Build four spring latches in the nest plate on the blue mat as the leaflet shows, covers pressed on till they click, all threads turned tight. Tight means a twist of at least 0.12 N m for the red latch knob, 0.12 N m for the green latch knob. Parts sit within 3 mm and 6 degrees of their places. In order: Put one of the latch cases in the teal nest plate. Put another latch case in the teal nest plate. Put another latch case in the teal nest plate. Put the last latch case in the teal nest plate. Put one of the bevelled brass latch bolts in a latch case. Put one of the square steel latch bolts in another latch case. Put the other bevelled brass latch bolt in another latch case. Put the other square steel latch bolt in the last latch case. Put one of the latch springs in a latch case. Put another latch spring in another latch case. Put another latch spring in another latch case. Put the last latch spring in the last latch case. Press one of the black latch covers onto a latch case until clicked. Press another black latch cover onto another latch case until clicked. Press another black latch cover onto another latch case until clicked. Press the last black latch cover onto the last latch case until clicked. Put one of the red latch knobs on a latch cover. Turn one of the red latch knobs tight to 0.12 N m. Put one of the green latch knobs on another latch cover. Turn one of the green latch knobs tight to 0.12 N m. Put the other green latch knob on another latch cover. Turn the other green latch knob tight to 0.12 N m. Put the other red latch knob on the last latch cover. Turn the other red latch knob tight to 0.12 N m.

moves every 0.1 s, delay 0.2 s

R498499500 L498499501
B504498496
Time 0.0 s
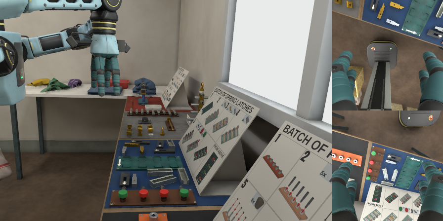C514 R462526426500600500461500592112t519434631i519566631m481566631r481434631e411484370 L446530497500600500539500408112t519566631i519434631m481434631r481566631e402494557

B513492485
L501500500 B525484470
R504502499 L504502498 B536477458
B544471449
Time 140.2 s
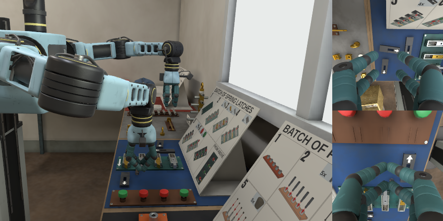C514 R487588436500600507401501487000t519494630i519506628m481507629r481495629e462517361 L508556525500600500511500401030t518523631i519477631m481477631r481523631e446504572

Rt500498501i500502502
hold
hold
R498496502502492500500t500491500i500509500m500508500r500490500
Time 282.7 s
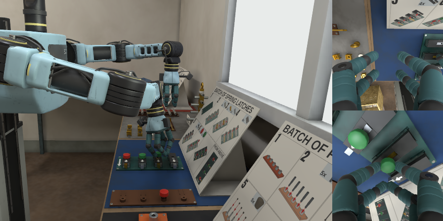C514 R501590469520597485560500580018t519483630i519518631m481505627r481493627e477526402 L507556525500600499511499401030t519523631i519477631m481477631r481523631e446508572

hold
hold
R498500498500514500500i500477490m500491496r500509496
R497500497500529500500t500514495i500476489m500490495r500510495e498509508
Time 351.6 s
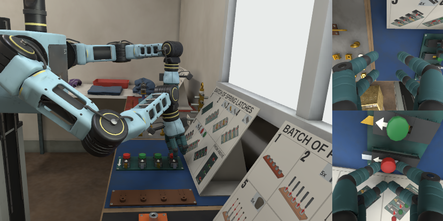C514 R516591474523597508466500594023t518482631i519521631m481508628r481493628e466552404 L507556525500600499511499401030t519523631i519477631m481477631r481523631e446508572

R492495504500426500500i500499500m500508502r500492502
R491497503500425500500t500499501m500509503r500491503
R490498500501424500500t500499500r500492502
R490498499501424500500m500505502r500495502
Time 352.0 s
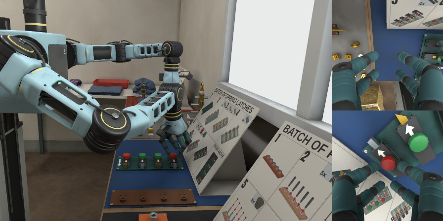C514 R514589476512597521412500548028t518479631i519523631m481513628r481487628e468547400 L507556525500600499511499401030t519523631i519477631m481477631r481523631e446508572

R490499497501424500500m500503501r500497501e508487515
R491499495501424500500
R491499494501424500500r500499500
R493499492500424500500m500501500r500499500
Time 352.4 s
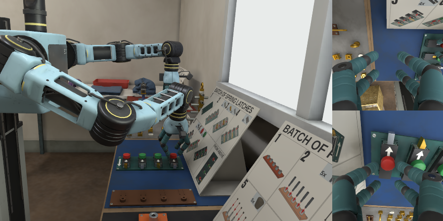C514 R511589477492597522406500465028t518478631i519522631m481521631r481479631e471542402 L507556525500600499511499401030t519523631i519477631m481477631r481523631e446508572

R495499491500424500500
R497499490500424500500
R499498490500424500500
R501498490500424500500
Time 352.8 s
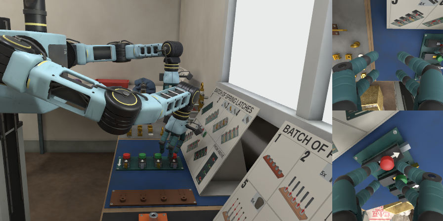C514 R508589474477597508466500406028t518478631i519522631m481522631r481478631e474537409 L507556525500600499511499401030t519523631i519477631m481477631r481523631e446508572

R503498491500424500500
R505499491500424500500
R506499492500424500500
R507500494500424500500e502494500
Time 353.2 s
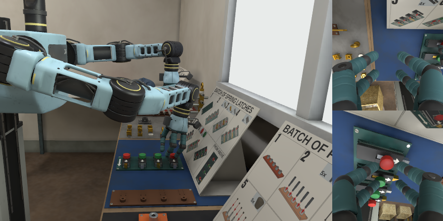C514 R508589471479597488549500413028t518478631i519522631m481522631r481478631e475532415 L507556525500600499511499401030t519523631i519477631m481477631r481523631e446508572

R508501496500424500500
R508503498499425500500
R508505500499426500500
R507505502499433500500
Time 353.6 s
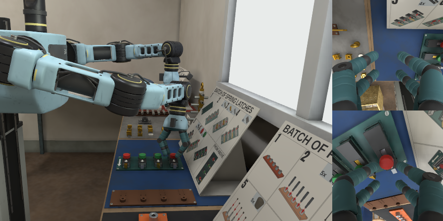C514 R511589469495597477598500480028t518478631i519522631m481522631r481478631e476529415 L507556525500600499511499401030t519523631i519477631m481477631r481523631e446508572

R505505502500444500500
R503503501500463500500
R501501500
hold
